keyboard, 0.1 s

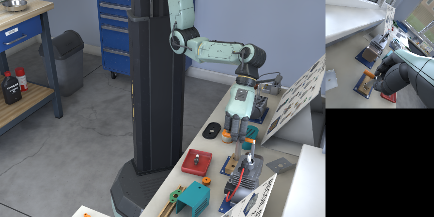R 262 759 1043, 0 100 0, -42 0 -91, 15, tips 20 39 149, 31 73 150, 8 72 150, -13 48 80. Camera 887, 0 53 85, 100 0 0

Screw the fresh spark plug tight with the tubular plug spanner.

> x15 thumb 0 2 0 index 0 4 0
